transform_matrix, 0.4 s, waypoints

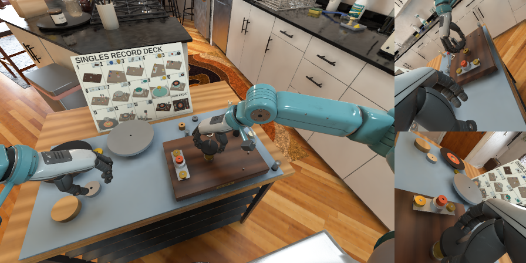R 444 -161 116, 0 0 -100, 65 76 0, 48, tips 15 15 124, 24 77 125, 6 78 125. L 387 151 172, 1 0 -100, -42 91 0, 34, tips 15 -22 124, 24 -71 125, 6 -71 125. Base. Head -18 49. Camera 143 -24 560, 63 -20 -75, -30 -95 0
right matrix: -0.764 0.646 0.003 0.444 0.646 0.764 -0.002 -0.161 -0.004 0.001 -1.000 0.116; gripper: 0.048; thumb: 0.015 0.015 0.124; index: 0.024 0.077 0.125; middle: 0.006 0.078 0.125
left matrix: -0.906 -0.423 0.008 0.387 -0.423 0.906 0.003 0.151 -0.008 -0.001 -1.000 0.172; gripper: 0.034; thumb: 0.015 -0.022 0.124; index: 0.024 -0.071 0.125; middle: 0.006 -0.071 0.125
base: 0.000 0.000 0.000
head: -0.310 0.848

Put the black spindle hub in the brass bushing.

right matrix: -0.762 0.648 0.001 0.441 0.648 0.762 0.000 -0.161 -0.001 0.000 -1.000 0.113; gripper: 0.034; thumb: 0.017 0.041 0.119; index: 0.023 0.064 0.123; middle: 0.006 0.064 0.122
left matrix: -0.906 -0.423 0.008 0.387 -0.423 0.906 0.004 0.151 -0.009 0.000 -1.000 0.173; index: 0.024 -0.072 0.125
